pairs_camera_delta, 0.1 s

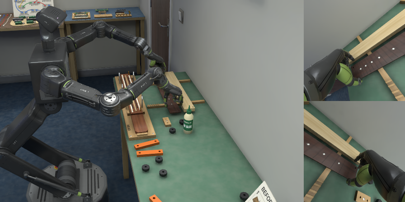R 117 17 1754, 3 88 48, 98 -12 16, 44, tips 15 7 125, 15 87 126, 6 44 74, -10 40 66, -21 39 60. L 39 -183 2114, 2 87 49, -98 11 -15, 44, tips 15 -6 124, 15 -87 125, 6 -44 74, -10 -40 66, -21 -39 59. Base. Camera 916, 0 -87 -48

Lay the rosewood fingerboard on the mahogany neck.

R: position x=+0 y=+16 z=+8 grip=+1 thumb thumb_x=+0 thumb_y=+0 thumb_z=+0 index index_x=+0 index_y=+0 index_z=+0 middle middle_x=+0 middle_y=+0 middle_z=-1 ring ring_x=+0 ring_y=+0 ring_z=+0 little little_x=+0 little_y=+0 little_z=+0 | L: position x=+0 y=+16 z=+8 rotation rx=+0.0 ry=+0.0 rz=+0.0 grip=+1 thumb thumb_x=+0 thumb_y=+0 thumb_z=+0 index index_x=+0 index_y=+0 index_z=+0 middle middle_x=+0 middle_y=+0 middle_z=+0 ring ring_x=+0 ring_y=+0 ring_z=+0 little little_x=-1 little_y=+0 little_z=+0 | base forward=+0 left=+0 turn_left=+0.0
